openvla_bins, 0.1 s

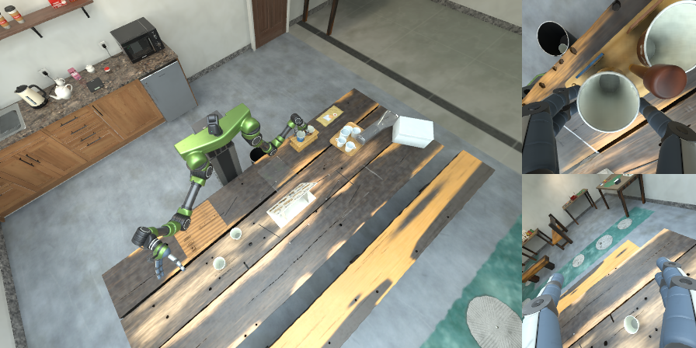R -454 495 1102, 40 91 8, -89 36 29, 126, tips 0 -75 146, 12 74 147, -12 74 147. L 380 -377 2062, 5 41 91, 99 8 -9, 73, tips 0 46 146, 12 -45 147, -12 -44 147. Base. Camera 1850, -6 -46 -89

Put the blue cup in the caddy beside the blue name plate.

128 128 128 128 128 128 255 128 128 128 128 128 128 128 128 128 128 130 131 128 128 128 141 128 128 128 128 128 128 128 128 128 128 128 128
